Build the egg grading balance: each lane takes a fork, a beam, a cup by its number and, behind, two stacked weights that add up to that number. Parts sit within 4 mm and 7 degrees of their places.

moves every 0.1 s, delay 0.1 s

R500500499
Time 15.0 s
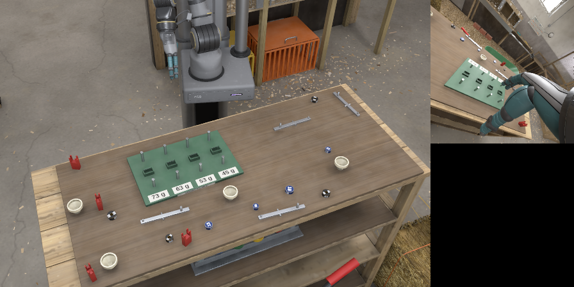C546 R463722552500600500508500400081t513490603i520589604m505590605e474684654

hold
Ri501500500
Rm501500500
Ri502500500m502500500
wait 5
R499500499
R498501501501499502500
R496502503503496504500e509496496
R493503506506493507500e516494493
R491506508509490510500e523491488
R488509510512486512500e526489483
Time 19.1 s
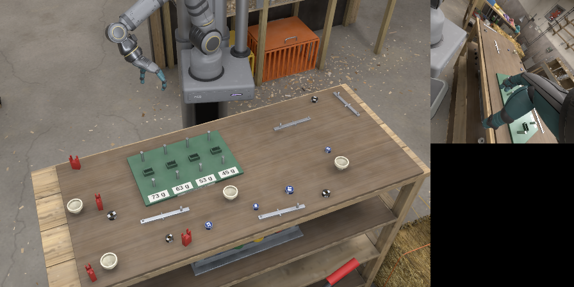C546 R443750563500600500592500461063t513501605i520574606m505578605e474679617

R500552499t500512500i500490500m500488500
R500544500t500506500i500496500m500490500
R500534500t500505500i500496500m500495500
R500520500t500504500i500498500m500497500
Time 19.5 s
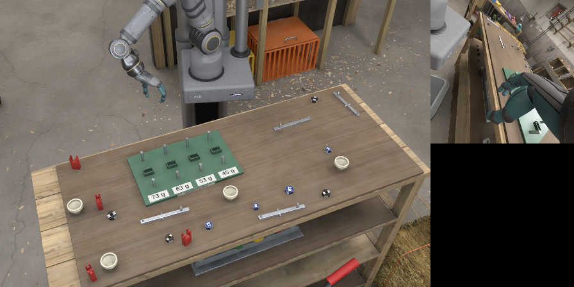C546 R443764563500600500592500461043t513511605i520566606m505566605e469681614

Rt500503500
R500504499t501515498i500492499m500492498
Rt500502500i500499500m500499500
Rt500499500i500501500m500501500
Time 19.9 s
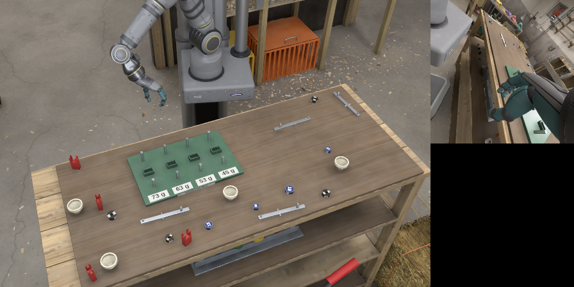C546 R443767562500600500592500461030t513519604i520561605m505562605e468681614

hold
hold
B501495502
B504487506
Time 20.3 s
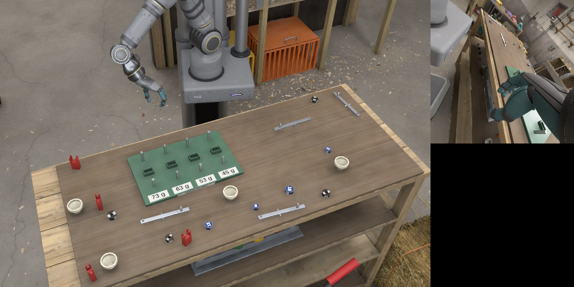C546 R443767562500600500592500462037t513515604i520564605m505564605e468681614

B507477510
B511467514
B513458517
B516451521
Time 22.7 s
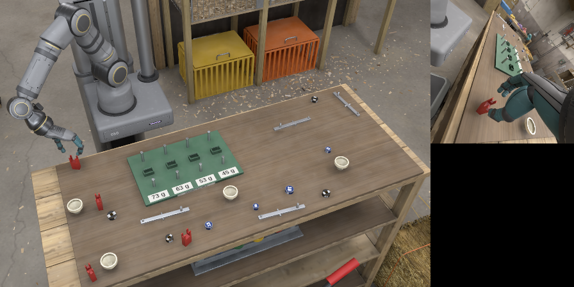C546 R379767501500600500599500490037t513514604i520564605m505564605e389681558

R501506498
R502513497
R502526497500499500500
R501535498
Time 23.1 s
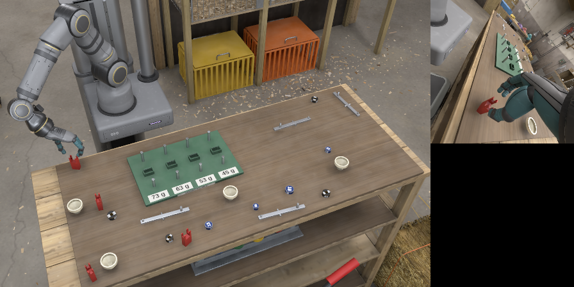C546 R380770501500600500600500490037t513514604i520564605m505564605e388682557

R500534499
R500527500
R500517500
R500510500
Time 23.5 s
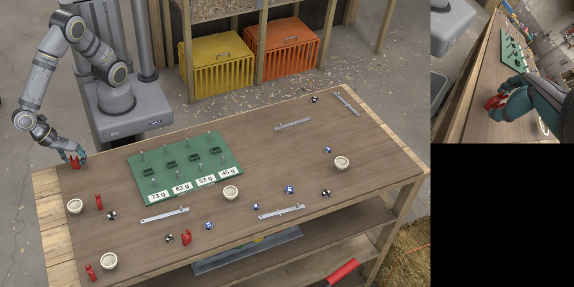C546 R380779501500600500600500491037t513514604i520564605m505564605e385684553

hold
R500503499
hold
Rt500503500i500497500m500498500
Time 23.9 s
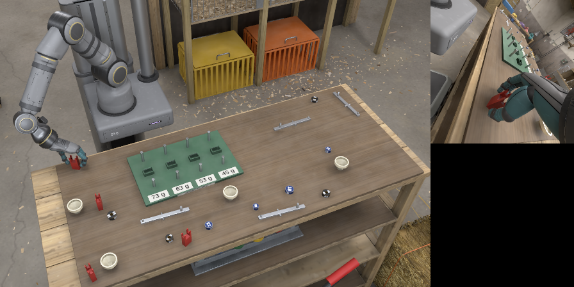C546 R380781501500600500600500491037t513514604i520564605m505564605e384685552

Rt500508500i500491500m500492500
Rt500512500i500488500m500488500
Rt500502500i500499500m500499500
Rt500506499i500497499m500498499
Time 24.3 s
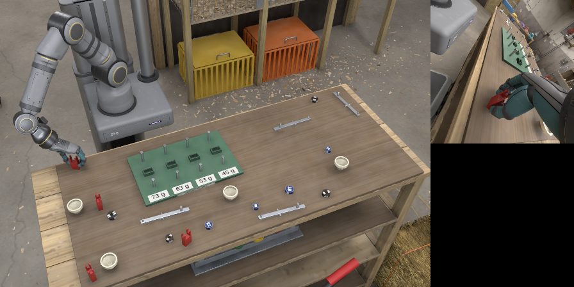C546 R380781501500600500600500491023t513521605i520556606m505557606e384685552

Rt501511497i499496498m500497498
Rt501513496i499493498m500494498
Rt501513496i499493498m500494498
Rt501512497
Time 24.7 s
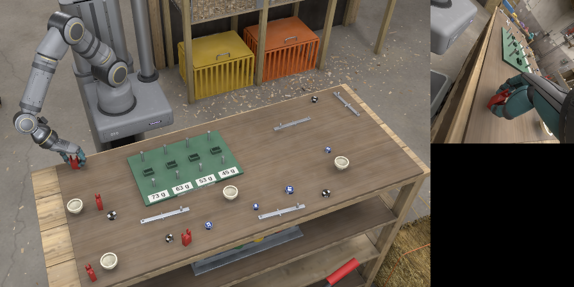C546 R380781501500600500600500491022t513523604i520557605m505557605e384685552

hold
hold
R502492499
R507483497500499500500
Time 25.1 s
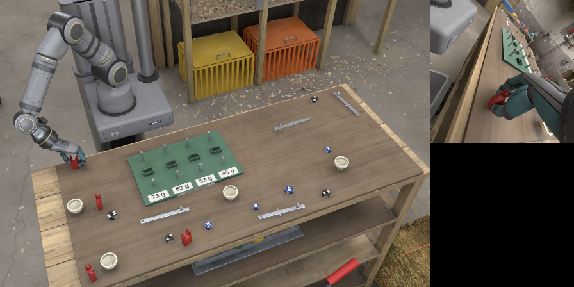C546 R380780501500600500600500491021t513523604i520557605m505557605e384685552

R521469492500495500500
R539461486500491500500
R558465481500487500500
R573475479500485499500
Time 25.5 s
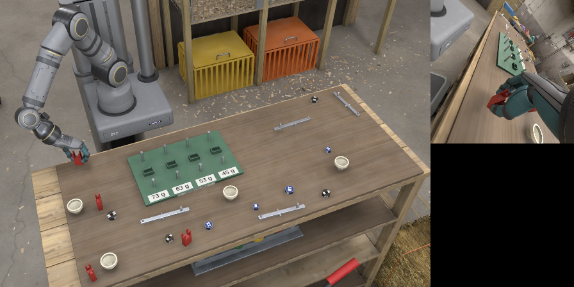C546 R391770497500600500600500500021t513523604i520557605m505557605e390682555

R583487480500483499500
R588494483500483499500
R591498488500482499500
R590500493500483499500
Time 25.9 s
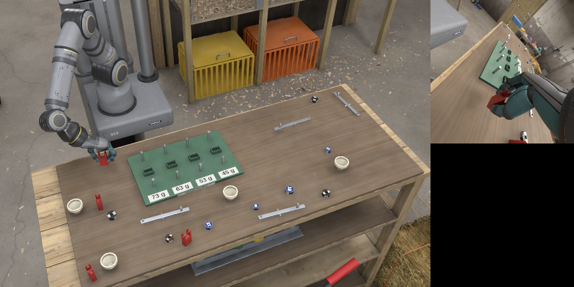C546 R414767492500600500599500515021t513523604i520557605m505557605e395682552

R584504498500484499500
R573508501500486499500
R553512503500489499500
R533514502
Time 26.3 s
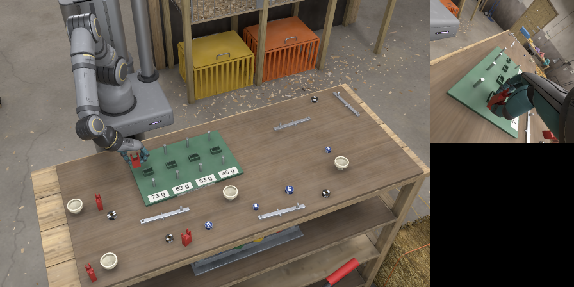C546 R437769492500600501595499531021t513523604i520557605m505557605e399684547

R516512502
R506507500500499500500
R502503500
hold
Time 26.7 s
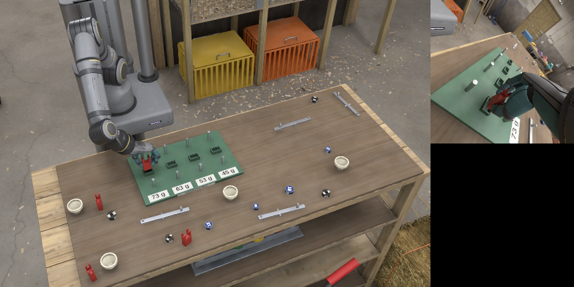C546 R442772492501600501594499534021t513523604i520557605m505557605e400685544

hold
hold
hold
hold
R499499499
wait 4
R500501500
R500503500499499499500
R500505500
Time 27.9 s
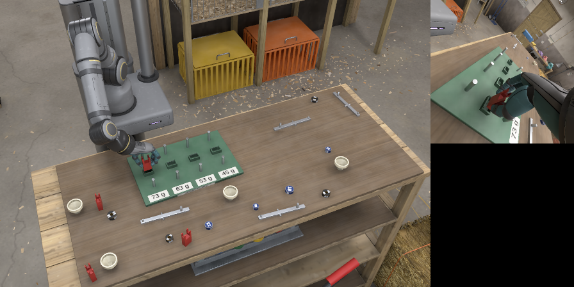C546 R441772492501600501594499534021t513523604i520557605m505557605e400686544

R500507500
R500507500
R500508500
R500508500
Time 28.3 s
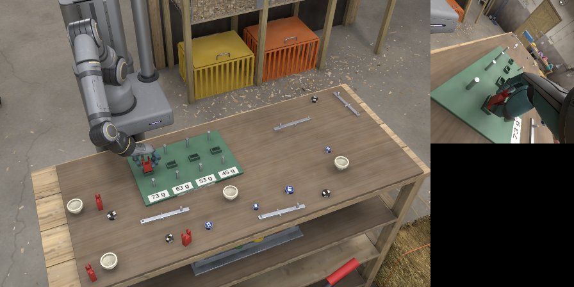C546 R442774492501600500594499534021t513523604i520557605m505557605e400686543

R500508500
R500508499
R500507500
R499506500
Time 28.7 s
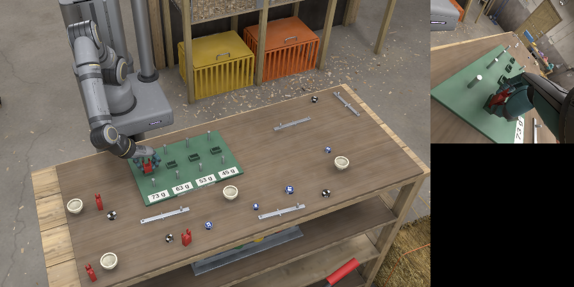C546 R442777492501600500594499534021t513523604i520557605m505557605e399687542

R499503500
hold
hold
Rt501509498i500495499m500495499
Rt500503500i500498500m500498500
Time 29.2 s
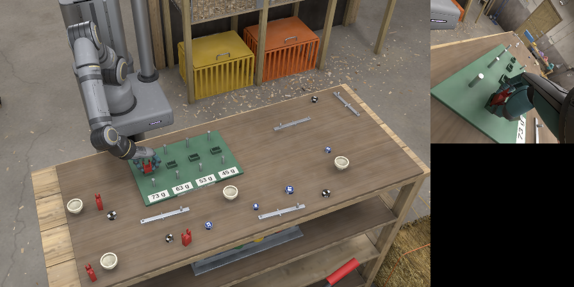C546 R442778492501600500594499534021t512523604i520557605m506557605e399687542

R500499499t500499500i500501500m500501500
Rt500499500i500501500m500501500
Rt500498500i500502500m500502500
R500499500t500498500i500502500m500502500
